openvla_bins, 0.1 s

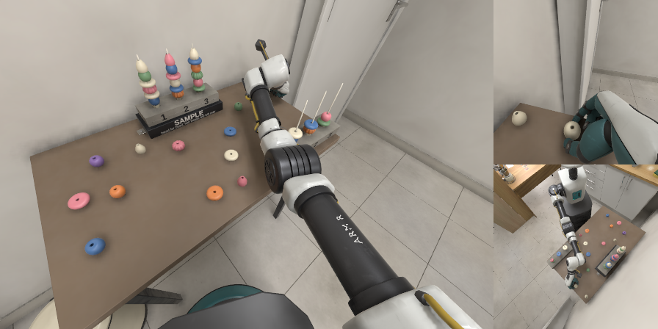R 84 -299 736, -39 14 91, 80 -44 41, 15, tips 15 25 124, 15 69 125, 7 43 74, -10 40 66, -21 39 59. Base. Head -14 37. Camera 409, 6 -61 -79

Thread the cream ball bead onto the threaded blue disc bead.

128 128 128 128 128 128 0 128 127 127 128 128 128 128 128 128 128 128 128 128 128 128 128 128 128 128 128
